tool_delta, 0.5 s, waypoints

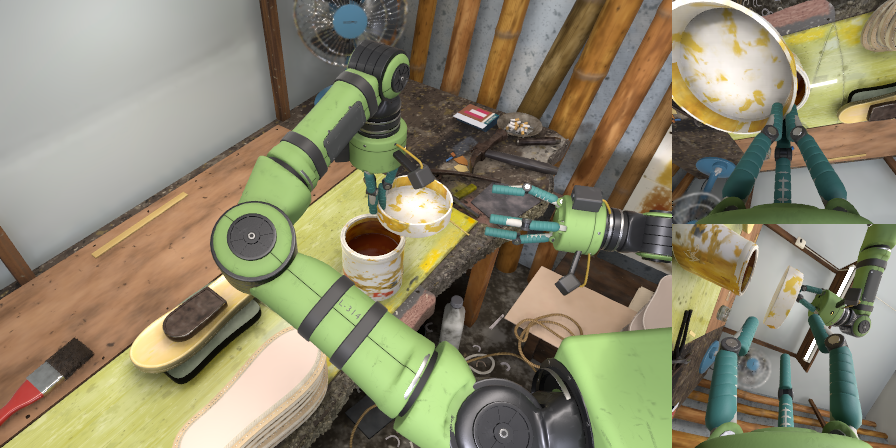R 219 548 576, -97 0 26, -22 -50 -84, 65. L 38 549 609, -1 100 0, -43 0 -90, 4. Camera 754, -3 70 72, 100 5 0

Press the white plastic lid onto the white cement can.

R500500518500500500500 L504500501500501500496
